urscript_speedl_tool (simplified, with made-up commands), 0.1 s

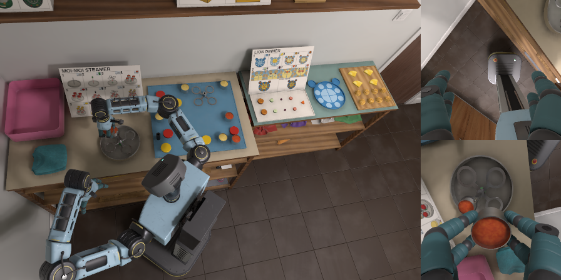R -328 1388 689, 2 100 0, -6 0 -100, 35, tips 19 -25 130, 19 26 130, -19 25 131, -19 -25 130. L -322 1260 320, 0 100 0, 55 0 84, 112, tips 19 66 131, 19 -66 131, -19 -66 131, -19 66 131. Base. Camera 1607, 12 89 43, 99 -14 0

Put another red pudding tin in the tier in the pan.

right: speedl(in_tool([-0.017, 0.011, 0.003, 0.00, 0.01, -0.05]), a=5)
right: rq_move(209)
right: set_thumb([0.000, 0.000, 0.000])
right: set_index([0.000, 0.000, 0.000])
right: set_middle([0.000, 0.000, 0.000])
right: set_ring([0.000, 0.000, 0.000])
left: speedl(in_tool([-0.002, -0.005, 0.000, 0.00, 0.00, 0.00]), a=5)
left: rq_move(0)
left: set_thumb([0.000, 0.000, 0.000])
left: set_index([0.000, 0.000, 0.000])
left: set_middle([0.000, 0.000, 0.000])
left: set_ring([0.000, 0.000, 0.000])
set_base([0.000, 0.000, 0.00])
